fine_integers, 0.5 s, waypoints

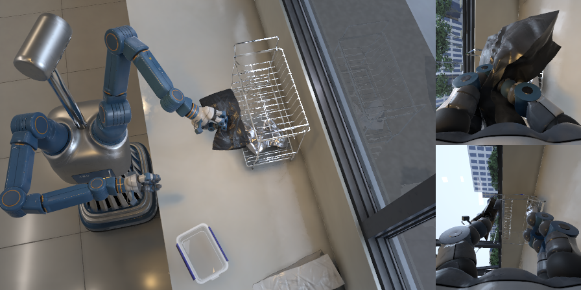R 369 295 281, 3 100 0, 0 0 -100, 48, tips 0 -36 116, 15 35 117, -15 35 118. L 237 580 390, 38 75 -54, 12 -62 -77, 0, tips 0 -6 109, 18 -18 118, -15 -25 116. Camera 932 378 1870, -38 11 -92, 21 98 3
36950,29514,28112,-15742,286,-245,4837,0,-3599,11586,1508,3500,11729,-1541,3495,11761,23742,58006,38989,-21855,782,-5017,0,0,-568,10890,1815,-1846,11799,-1480,-2520,11557

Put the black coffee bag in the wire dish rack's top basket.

36971,29497,28114,-15744,293,-252,4866,0,-3569,11618,1500,3466,11721,-1550,3482,11767,13693,63936,41576,-20926,1376,-4637,0,0,-887,10599,1524,-453,11002,-1550,-1775,11255
